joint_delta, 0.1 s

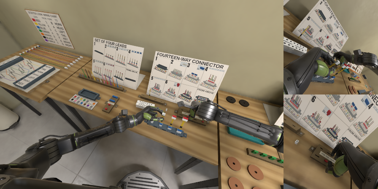R joints 55 53 -82 111 26 -71 85, 481 -240 845, 0 1 -100, 96 -27 0, 9, tips 17 30 106, 18 64 108, 6 43 74, -10 40 66, -22 39 59. L joints 27 32 -65 94 -6 12 133, 414 -66 907, -18 -98 -4, -98 18 3, 12, tips 15 -33 125, 24 -60 126, 6 -60 126, -10 -40 66, -21 -39 59. Torso joints 461. Base. Head 6 49. Camera 100 7 1428, 66 7 -75, 10 -99 0

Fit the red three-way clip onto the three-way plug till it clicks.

R497492480482485513511499t500500499i500497499m500501499r500500499l500500500 L500500500501500500500501t500500500i500500500m500499500r500500499l500500500 B500500500
